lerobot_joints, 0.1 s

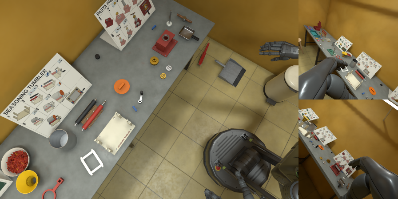R joints 32 82 -30 126 66 -22 8, 473 -256 274, 55 22 -80, 60 56 57, 96, tips 15 -12 123, 21 106 124, 4 106 125, -13 107 122, -28 104 102. L joints 78 121 -20 137 86 -79 124, 284 433 533, 85 -19 -49, -22 -97 -1, 96, tips 15 12 123, 21 -106 124, 4 -106 125, -13 -107 122, -28 -104 102. Torso joints 280. Base. Camera 495 558 1225, 22 -19 -96, -67 -75 -1
{"right_j1.pos": 32.0, "right_j2.pos": 82.1, "right_j3.pos": -30.3, "right_j4.pos": 125.6, "right_j5.pos": 66.0, "right_j6.pos": -21.6, "right_j7.pos": 8.2, "right_grip.pos": 100, "right_thumb_x.pos": 15.0, "right_thumb_y.pos": -12.1, "right_thumb_z.pos": 123.1, "right_index_x.pos": 21.1, "right_index_y.pos": 105.7, "right_index_z.pos": 124.2, "right_middle_x.pos": 3.9, "right_middle_y.pos": 106.3, "right_middle_z.pos": 125.3, "right_ring_x.pos": -12.5, "right_ring_y.pos": 106.7, "right_ring_z.pos": 121.6, "right_little_x.pos": -28.2, "right_little_y.pos": 104.4, "right_little_z.pos": 102.2, "left_j1.pos": 78.4, "left_j2.pos": 121.2, "left_j3.pos": -20.4, "left_j4.pos": 137.0, "left_j5.pos": 85.6, "left_j6.pos": -79.3, "left_j7.pos": 123.8, "left_grip.pos": 100, "left_thumb_x.pos": 15.0, "left_thumb_y.pos": 12.0, "left_thumb_z.pos": 123.1, "left_index_x.pos": 21.1, "left_index_y.pos": -105.6, "left_index_z.pos": 124.2, "left_middle_x.pos": 4.0, "left_middle_y.pos": -106.2, "left_middle_z.pos": 125.3, "left_ring_x.pos": -12.6, "left_ring_y.pos": -106.9, "left_ring_z.pos": 121.5, "left_little_x.pos": -28.2, "left_little_y.pos": -104.4, "left_little_z.pos": 102.2, "t1.pos": 279.8, "forward.pos": 0.0, "left.pos": 0.0, "turn_left.pos": 0.0}

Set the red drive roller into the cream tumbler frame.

{"right_j1.pos": 27.1, "right_j2.pos": 83.2, "right_j3.pos": -27.3, "right_j4.pos": 126.6, "right_j5.pos": 70.8, "right_j6.pos": -25.5, "right_j7.pos": 11.3, "right_grip.pos": 100, "right_thumb_x.pos": 14.9, "right_thumb_y.pos": -12.0, "right_thumb_z.pos": 123.1, "right_index_x.pos": 21.1, "right_index_y.pos": 105.6, "right_index_z.pos": 124.3, "right_middle_x.pos": 3.9, "right_middle_y.pos": 106.3, "right_middle_z.pos": 125.3, "right_ring_x.pos": -12.6, "right_ring_y.pos": 106.7, "right_ring_z.pos": 121.6, "right_little_x.pos": -28.2, "right_little_y.pos": 104.3, "right_little_z.pos": 102.2, "left_j1.pos": 78.5, "left_j2.pos": 121.2, "left_j3.pos": -20.7, "left_j4.pos": 137.2, "left_j5.pos": 85.4, "left_j6.pos": -79.2, "left_j7.pos": 123.9, "left_grip.pos": 100, "left_thumb_x.pos": 15.0, "left_thumb_y.pos": 11.9, "left_thumb_z.pos": 123.1, "left_index_x.pos": 21.1, "left_index_y.pos": -105.6, "left_index_z.pos": 124.2, "left_middle_x.pos": 4.0, "left_middle_y.pos": -106.2, "left_middle_z.pos": 125.3, "left_ring_x.pos": -12.6, "left_ring_y.pos": -106.9, "left_ring_z.pos": 121.5, "left_little_x.pos": -28.2, "left_little_y.pos": -104.3, "left_little_z.pos": 102.2, "t1.pos": 280.9, "forward.pos": 0.0, "left.pos": 0.0, "turn_left.pos": 0.0}
